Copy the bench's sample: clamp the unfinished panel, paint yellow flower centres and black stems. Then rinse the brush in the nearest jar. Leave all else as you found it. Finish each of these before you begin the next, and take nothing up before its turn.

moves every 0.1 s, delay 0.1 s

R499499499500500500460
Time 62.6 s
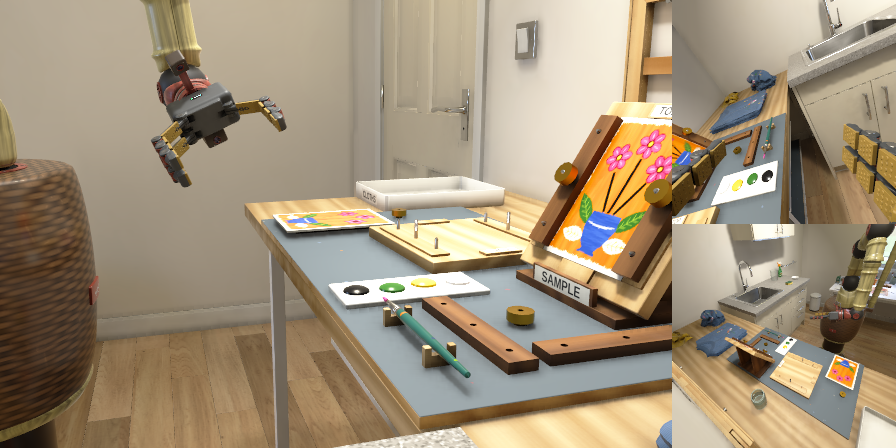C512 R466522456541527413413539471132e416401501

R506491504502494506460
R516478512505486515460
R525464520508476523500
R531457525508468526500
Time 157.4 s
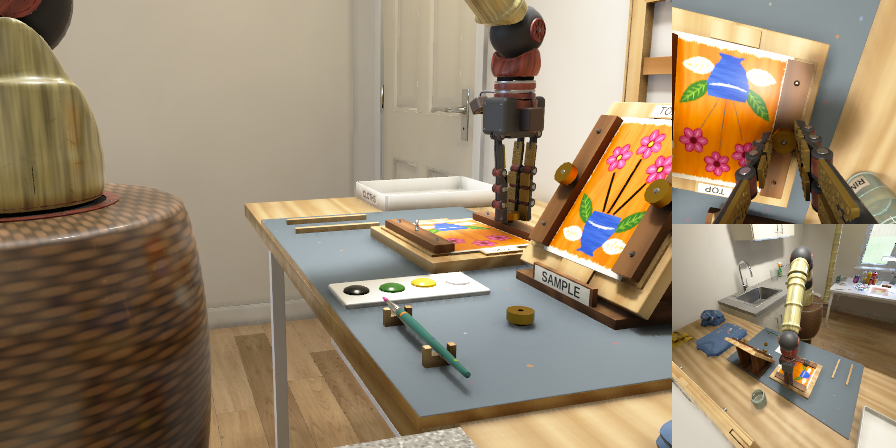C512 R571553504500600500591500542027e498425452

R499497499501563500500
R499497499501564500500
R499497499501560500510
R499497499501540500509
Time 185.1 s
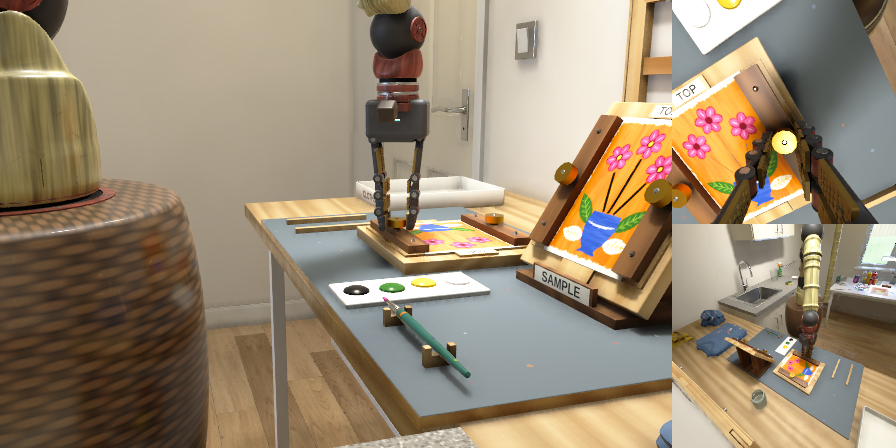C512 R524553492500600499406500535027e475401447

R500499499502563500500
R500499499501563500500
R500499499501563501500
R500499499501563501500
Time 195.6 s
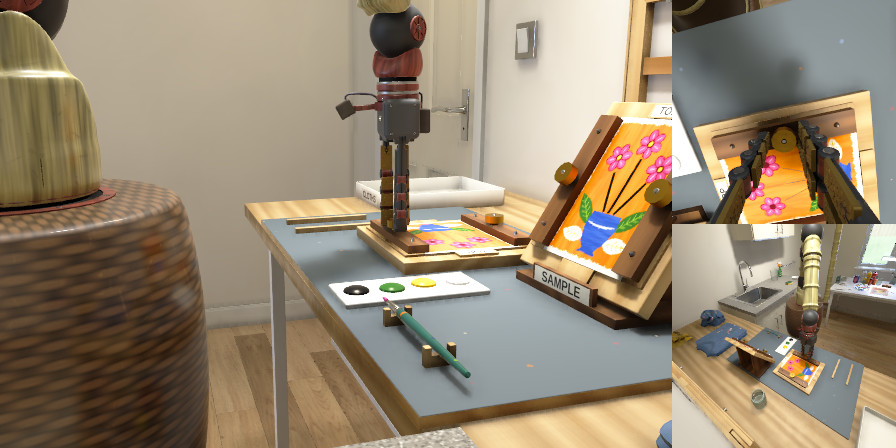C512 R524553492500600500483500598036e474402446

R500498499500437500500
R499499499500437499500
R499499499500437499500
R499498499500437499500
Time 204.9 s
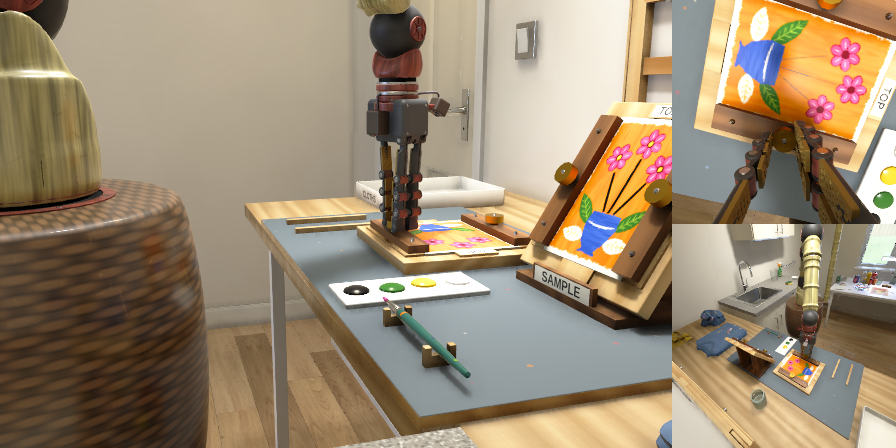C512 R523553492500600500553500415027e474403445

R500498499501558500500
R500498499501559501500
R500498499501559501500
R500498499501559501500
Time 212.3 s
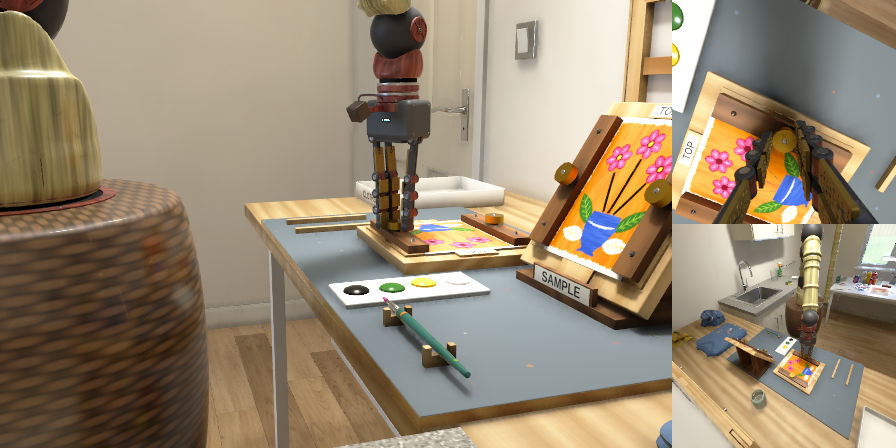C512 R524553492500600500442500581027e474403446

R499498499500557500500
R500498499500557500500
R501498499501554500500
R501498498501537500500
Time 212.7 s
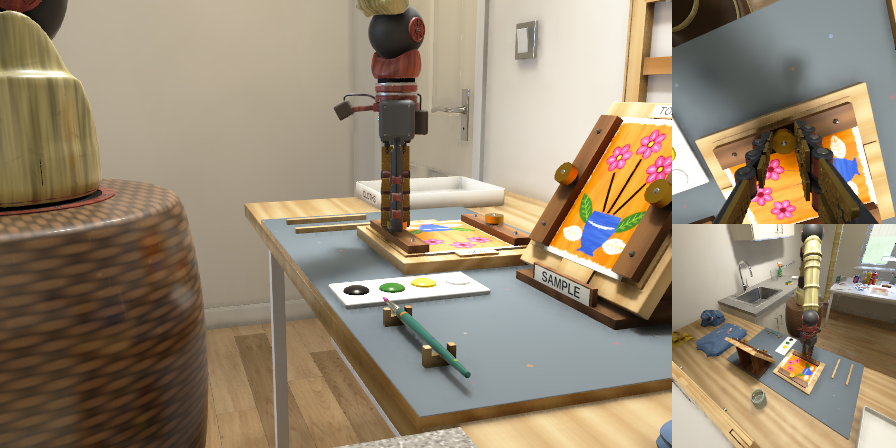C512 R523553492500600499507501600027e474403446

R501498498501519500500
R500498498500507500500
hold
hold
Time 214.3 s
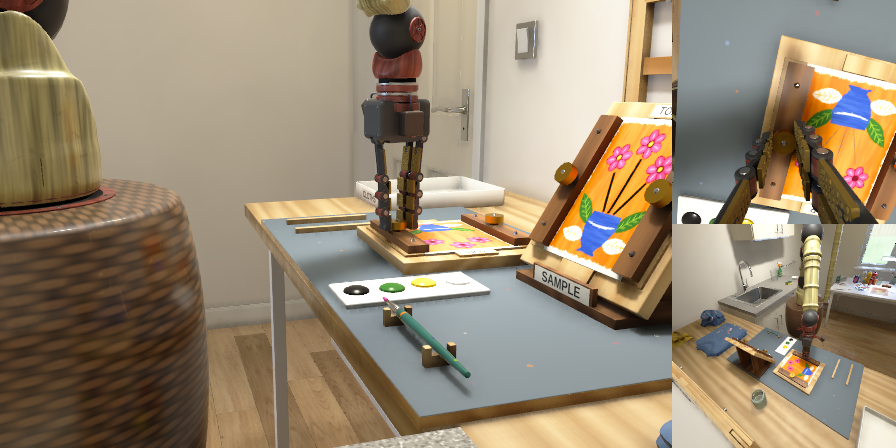C512 R523553493500600500590500543028e474403445

R499499498500537500500
R499498499500524500500
hold
hold
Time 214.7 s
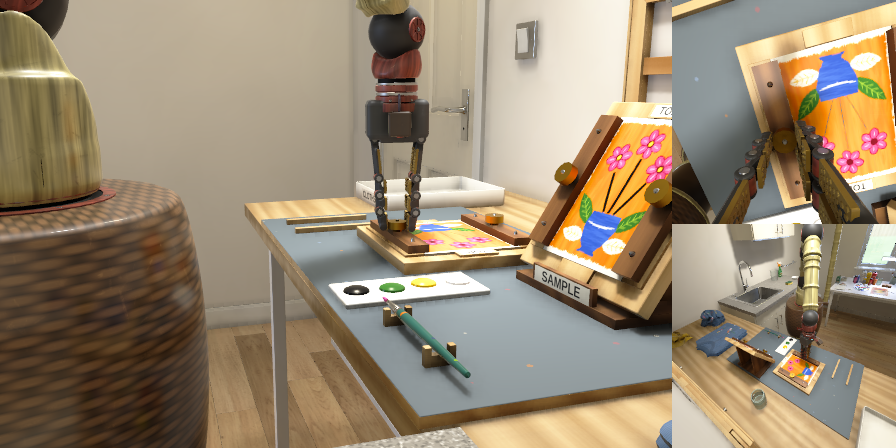C512 R523553492500600500600500501028e474403446

R499498499500501500500
hold
hold
R499498499501515500500
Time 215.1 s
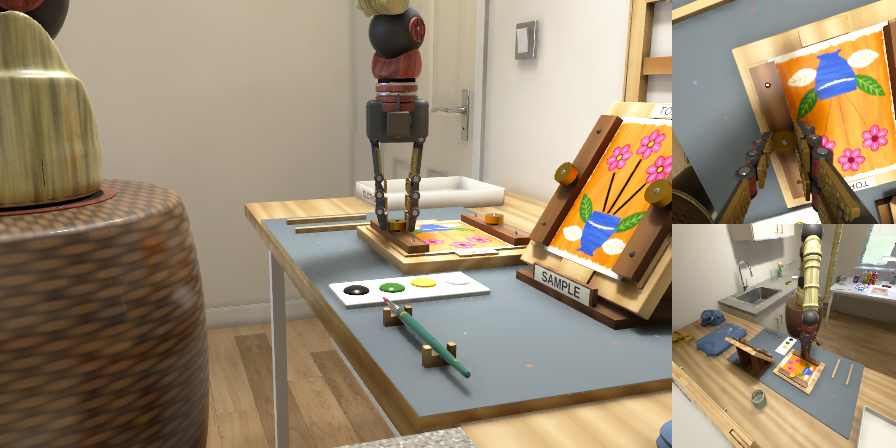C512 R523553492500600500600500498027e474403446

R499498499501530501500
R499498498500538501500
R499499498500537501500
R498499498500525500500
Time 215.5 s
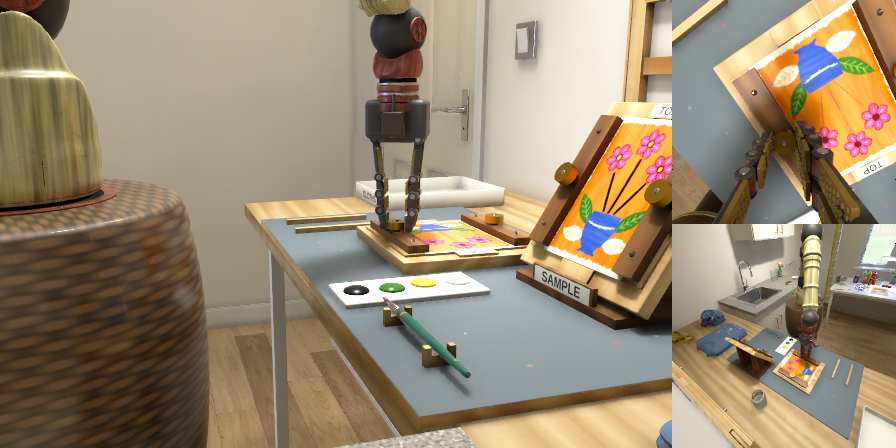C512 R524553493500600500594500466028e474403445

hold
hold
hold
R500498500500500500513
hold
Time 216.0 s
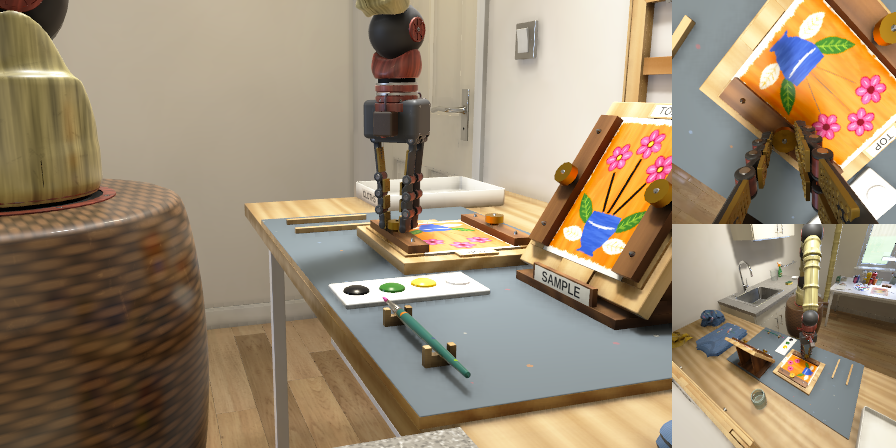C512 R523553492500600500584500446027e474403446

hold
hold
hold
hold
hold
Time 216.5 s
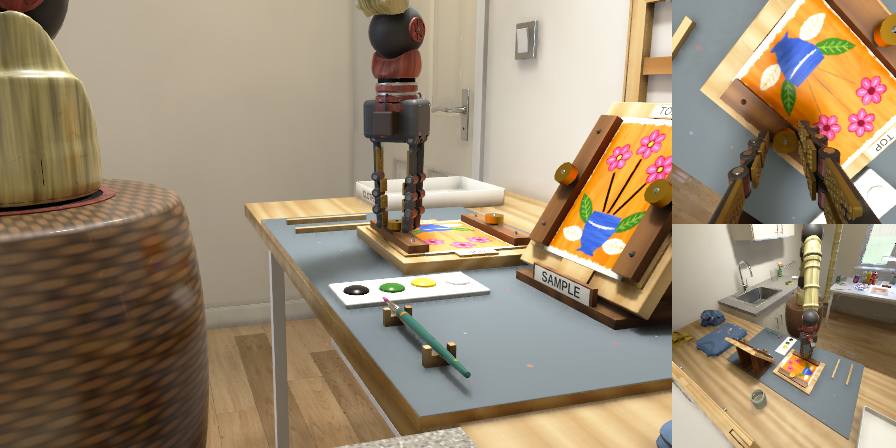C512 R523553493500600500584500446040e474403446

hold
hold
hold
R499483497501497500488
R499469492502490498500
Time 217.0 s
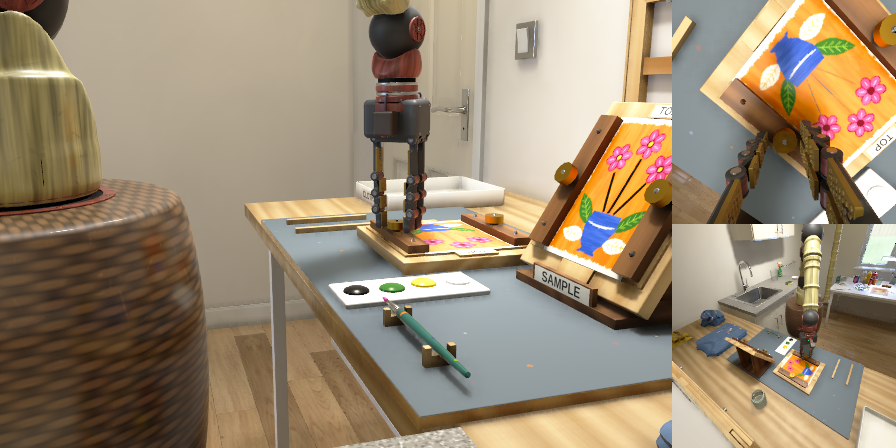C512 R523553493500600500584500446041e474403446

R500468479503474494500
R498481465504458491500
R499493459503451489500
R500499458501450487500
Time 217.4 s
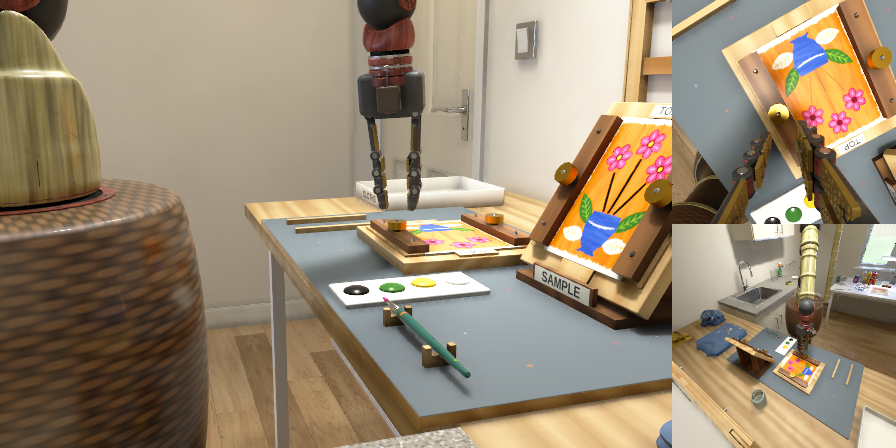C512 R523543483508599507599493486028e467394436

R500503459497451486500
R499503459495453486500
R499502460493454487500
R499502459491455488500
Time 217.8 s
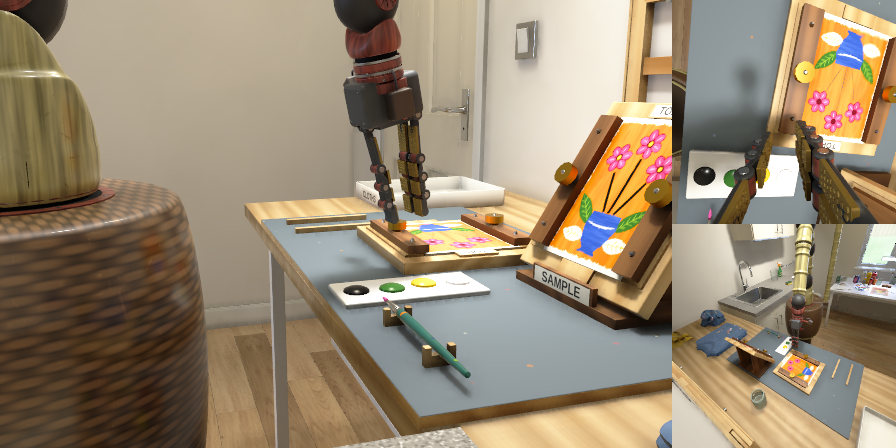C512 R523544469518597513587478544029e462390425

R500501460490456488500
R499502459488455489500
R499502458486455490500
R499502458485455492500
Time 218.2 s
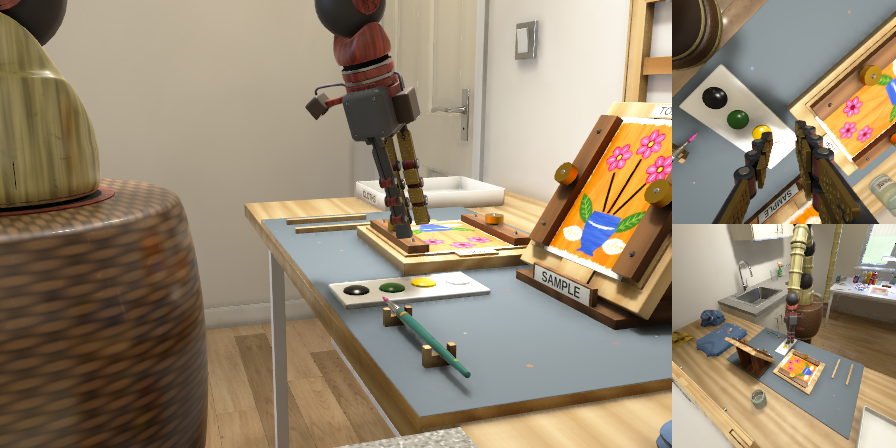C512 R522545451526595515531477592029e459388417

R499502458484455494500
R499502458484456495500
R500502459484457497500
R499502459484457499500
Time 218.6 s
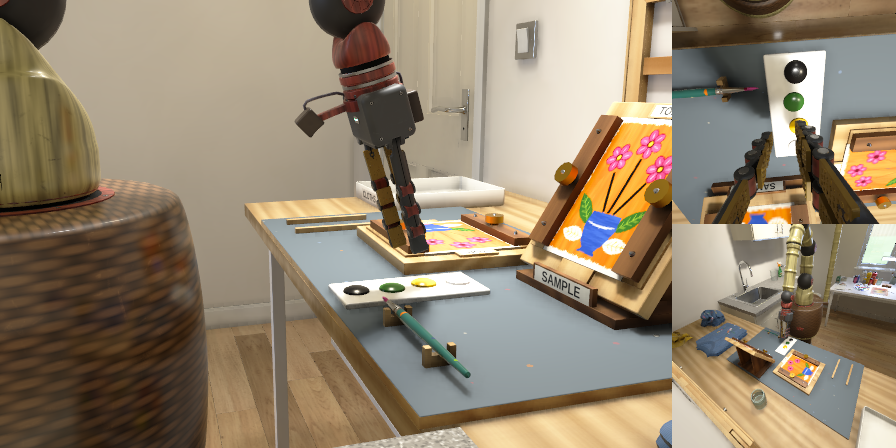C512 R522547437526596511476495597029e458387411

R499503460485457501500
R499503461486458503500
R499502462487459504500
R498502462488458505500
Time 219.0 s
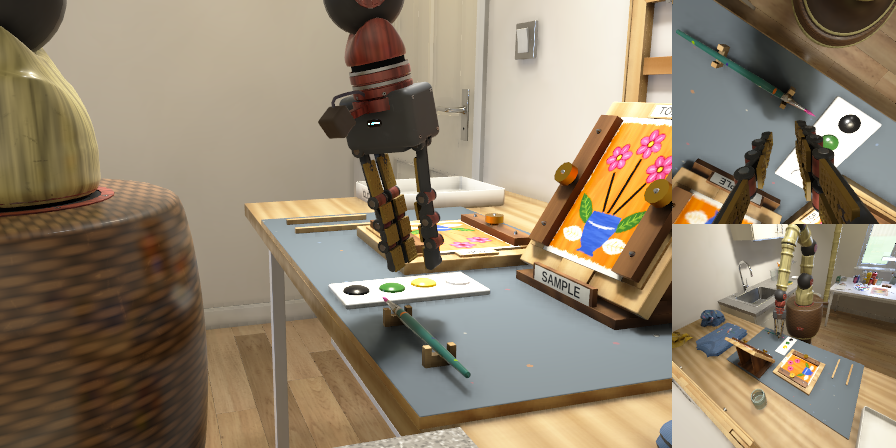C512 R521548422520598507425511566028e459388406

R498502462490458507500
R498502462491457508500
R498502463493458508500
R498502467495462508500
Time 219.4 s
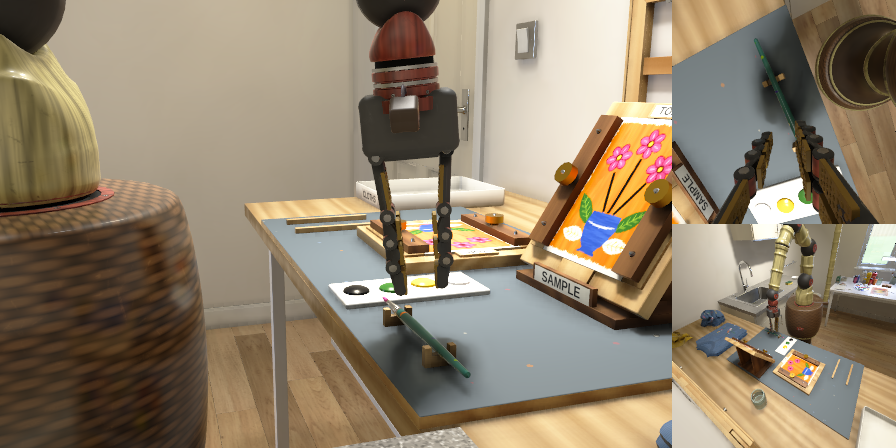C512 R520550405507600502400507503029e463389400

R498500478497475506500
R499499491
hold
hold
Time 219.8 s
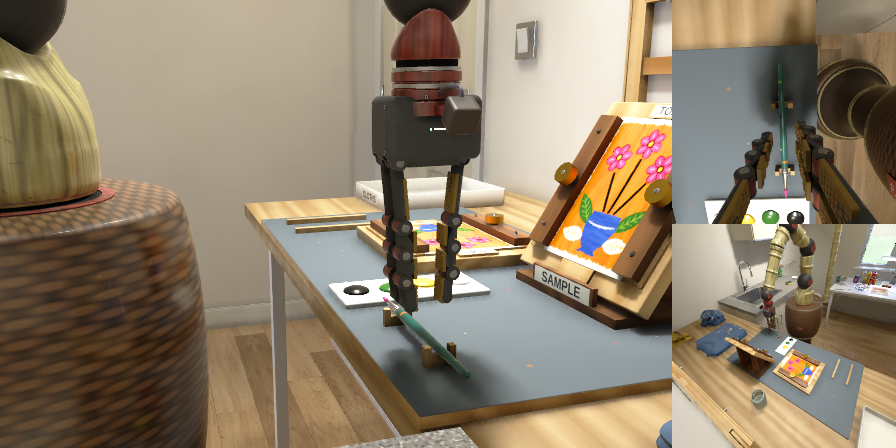C512 R520550397500600501403500474028e467390397

hold
hold
R499499500
R498499501
hold
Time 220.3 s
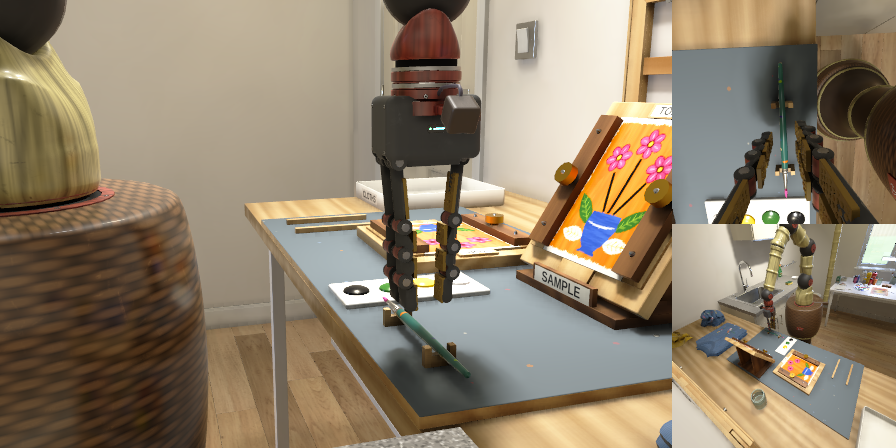C512 R520550398500600500403500474029e467390397

hold
hold
R501512498
R502524496500499499500
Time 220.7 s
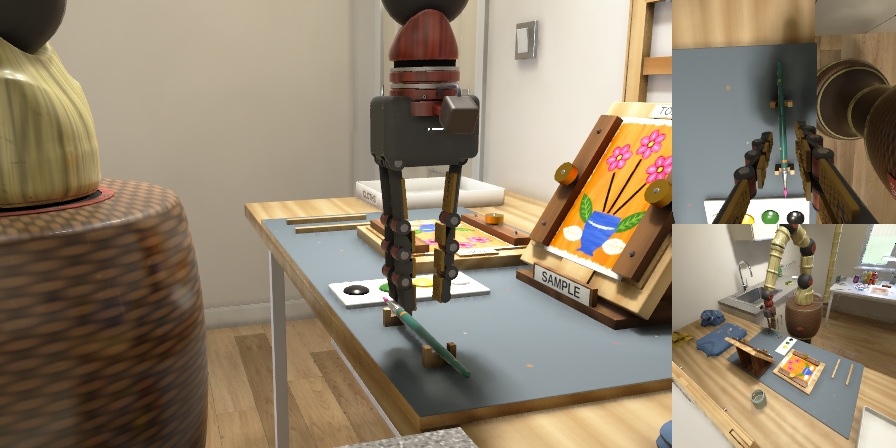C512 R520550398500600500403500474029e467390397

R501529497
R501523498
R498513499
hold
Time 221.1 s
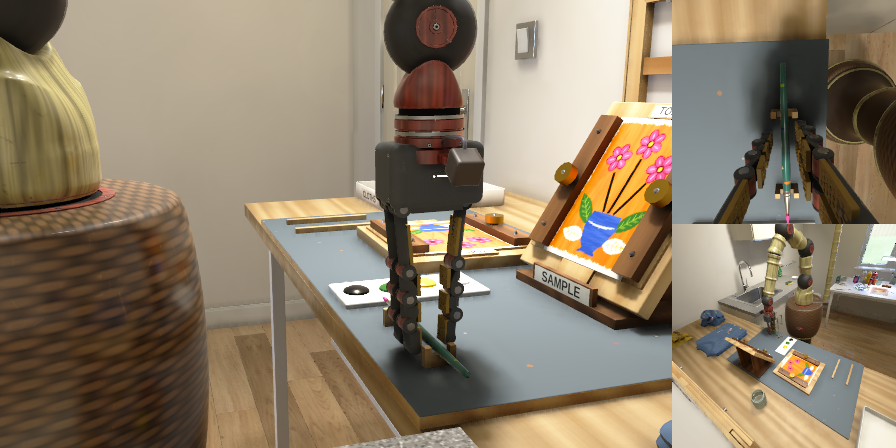C512 R521561397500600500404500473029e476396397

hold
R499498500500500500472
hold
hold
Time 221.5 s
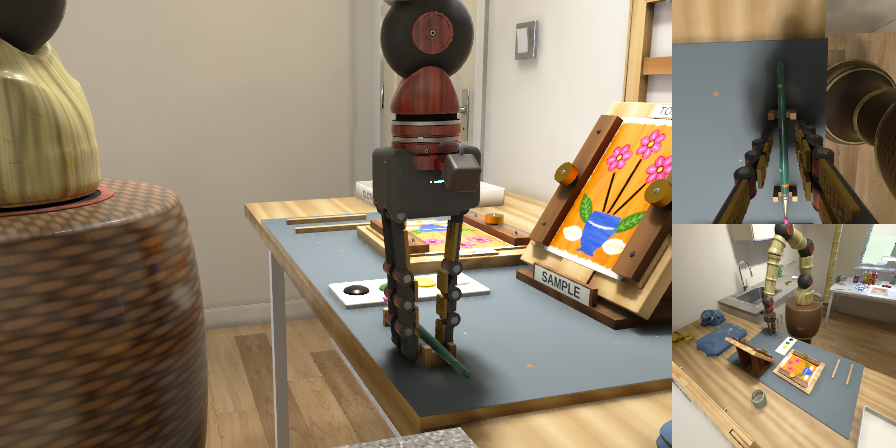C512 R521562397500600500404500473029e477397397

hold
hold
hold
hold
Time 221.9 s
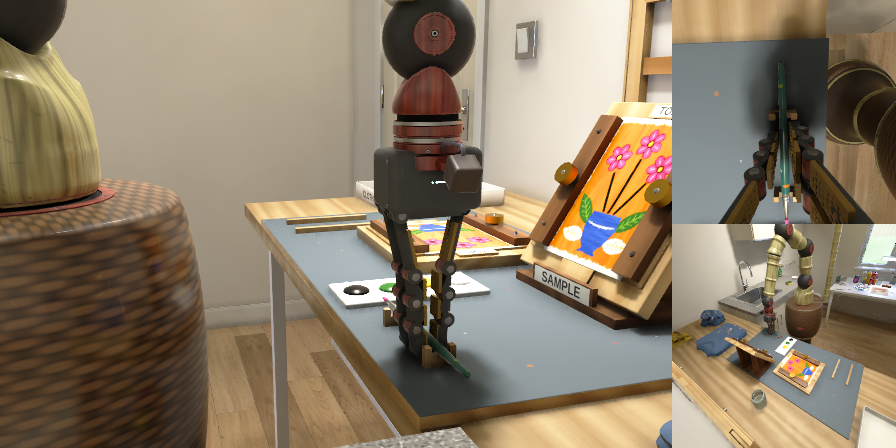C512 R521562397500600500404500473010e477397397

hold
hold
hold
hold
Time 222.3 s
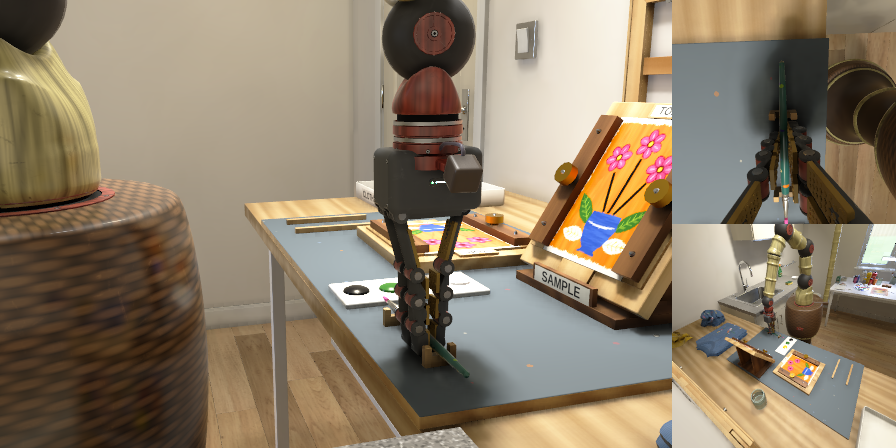C512 R521562397500600500404500473009e477397397

hold
R500482501500499499500
R501464503500497497500
R507447509500493493500
R511441515499489490500
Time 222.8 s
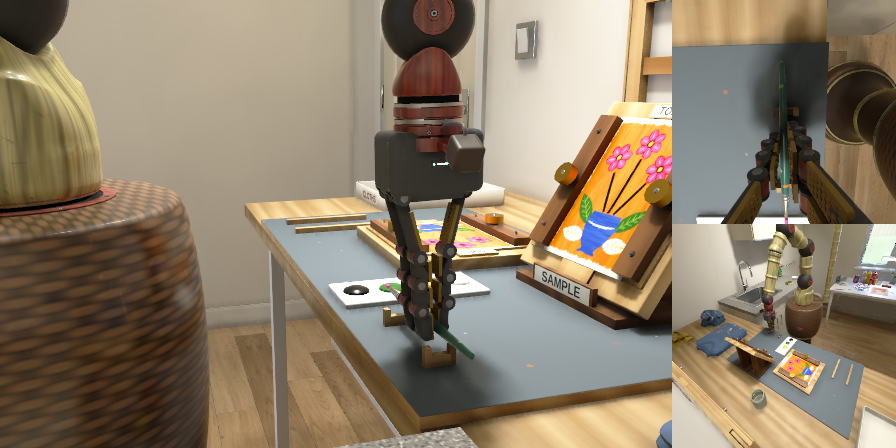C512 R522556397502600500404502472009e471393397

R517438520498486488500
R519439522498486489500
R521440522498486490500
R522440523498486491500
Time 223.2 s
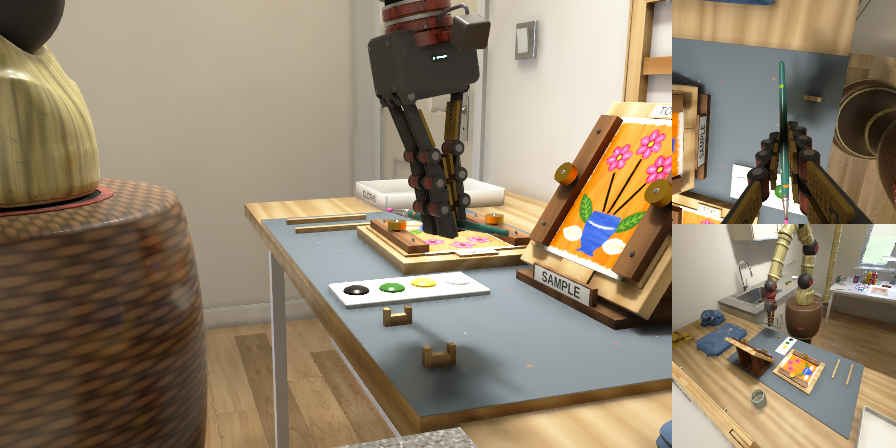C512 R528532404518598499412516455009e450382399

R524443525497486491500
R527446529496486490500
R532453533496486490500
R536459537496486491500
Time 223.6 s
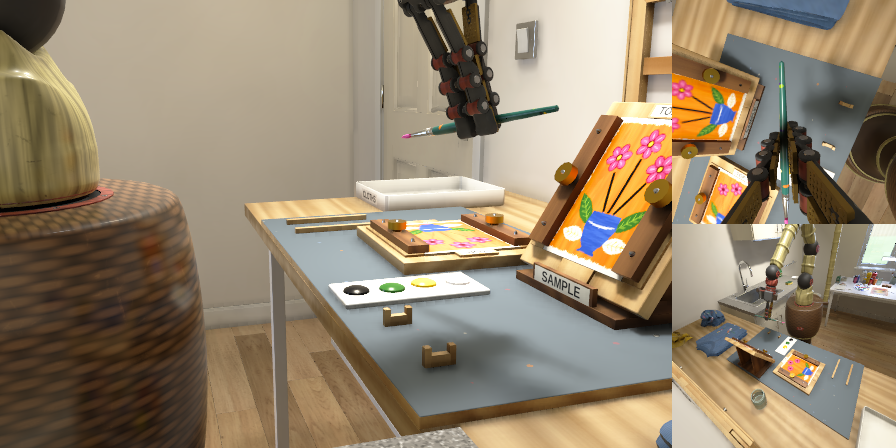C512 R538509415531595499425524438009e437377400

R539467540495487491500
R542473543495487490500
R543482545495487489500
R544488546495487488500
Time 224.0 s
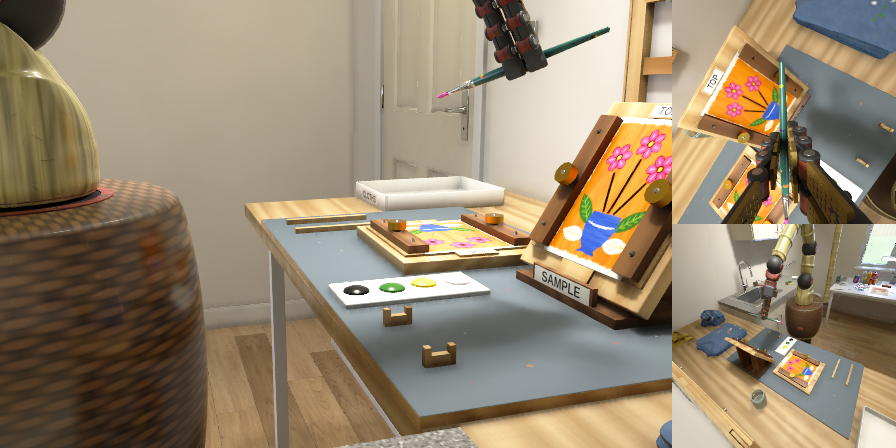C512 R552496429541591499439526425009e440376403

R544494546494488487500
R545496547493488487500
R545499547492488486500
R545501547492489485500
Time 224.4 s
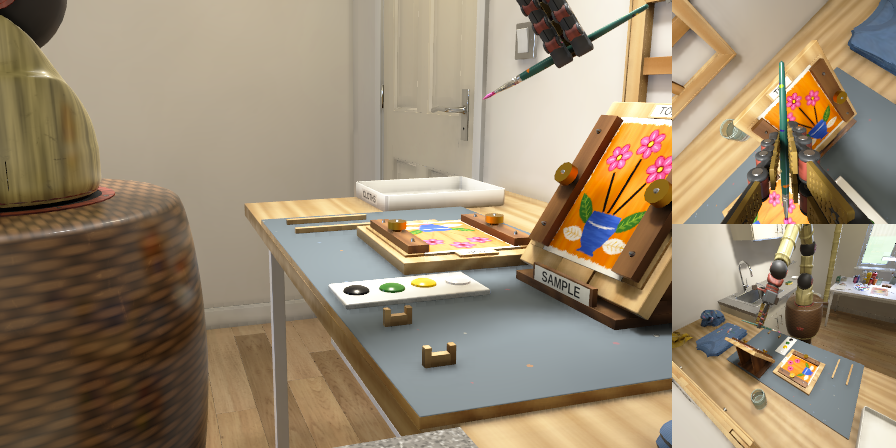C512 R573492450556583499460526412009e452381411

R545504546492489483500
R545507545491490481500
R544512544490490479500
R543516544489491478500
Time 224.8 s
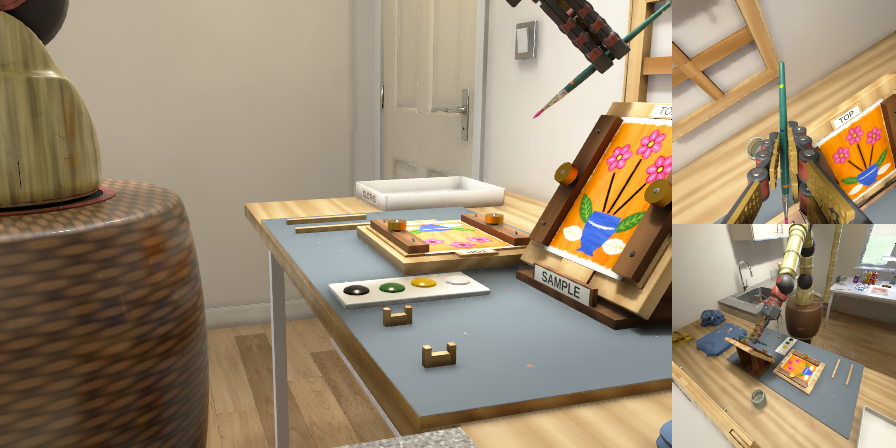C512 R592494470573569499480521404009e464392423

R542522543489492476500
R541525541488493474500
R535524535489494473500
R527519527491496475500
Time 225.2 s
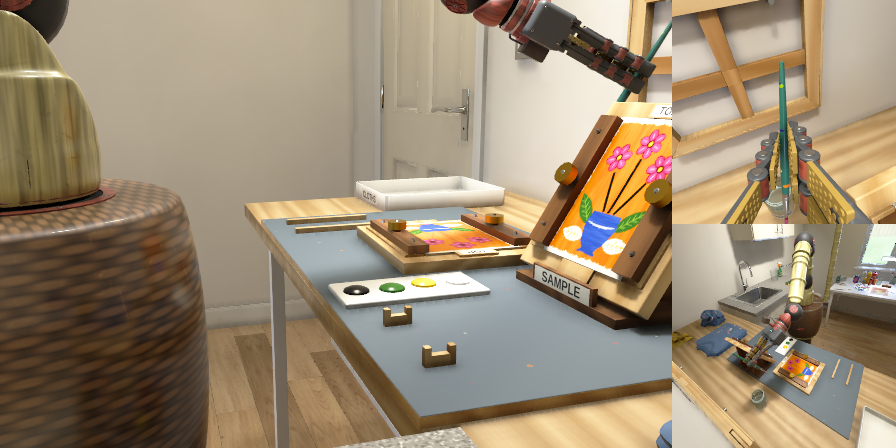C512 R610502488590543499495508400009e476416436

R513511514496497483500
Re505528505
R499498496500499498500
hold
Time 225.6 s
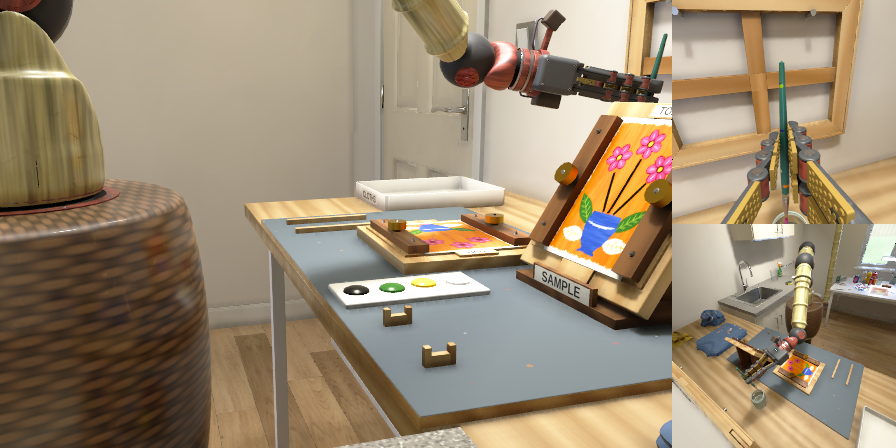C512 R618508497598520500500500400009e480434442

R500501497
R501503499
R501513499
R502525498
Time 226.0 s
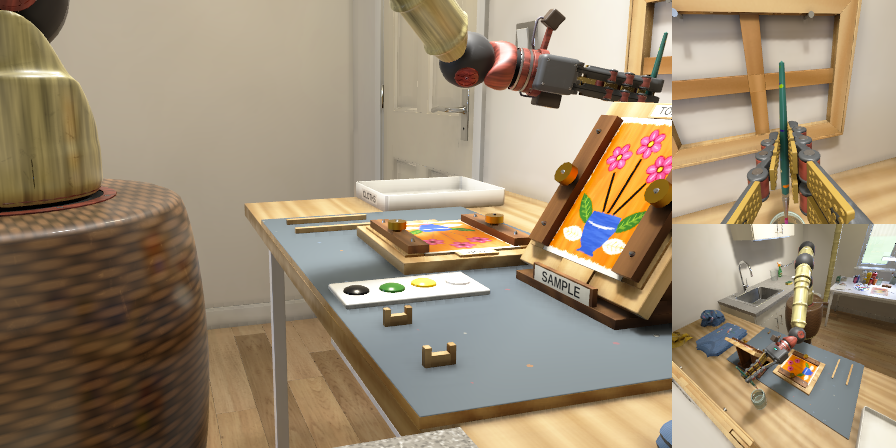C512 R618508496598519500500500400009e481435442

R502535498
R501539498
R499538498
R499534499
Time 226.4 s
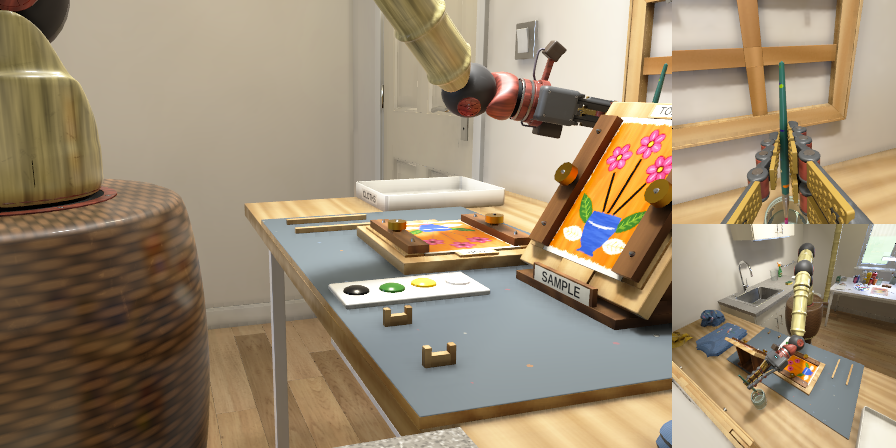C512 R619519496598520500500500400009e484443445

R499520504
R500509508
R503500502
R506499491
